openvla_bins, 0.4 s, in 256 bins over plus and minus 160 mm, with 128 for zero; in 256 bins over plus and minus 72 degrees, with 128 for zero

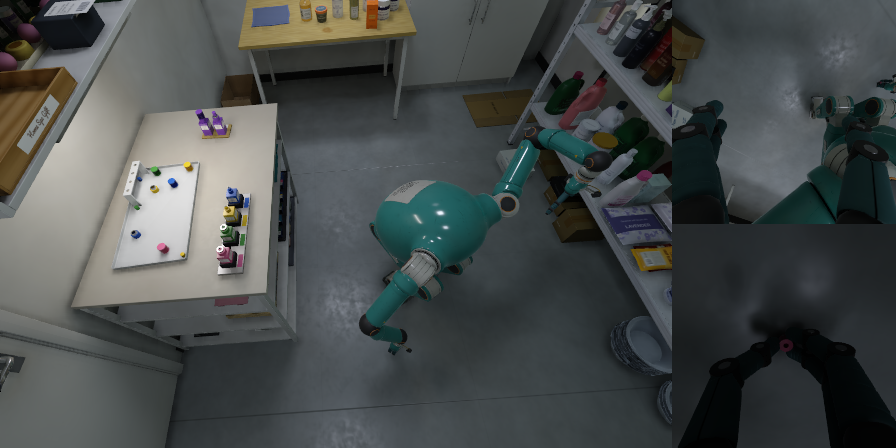R 322 681 1735, 3 55 83, -53 71 -45, 5, tips 0 -12 146, 12 10 147, -12 9 147. L 907 -91 1271, 5 52 85, -78 55 -29, 126, tips 0 75 145, 12 -74 147, -12 -74 147. Base. Camera 1874, -5 -52 -85

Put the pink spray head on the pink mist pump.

130 100 75 128 128 128 0 128 128 128 128 128 128 128 128 128 128 128 128 128 128 128 255 128 128 128 128 128 128 128 128 128 128 128 128
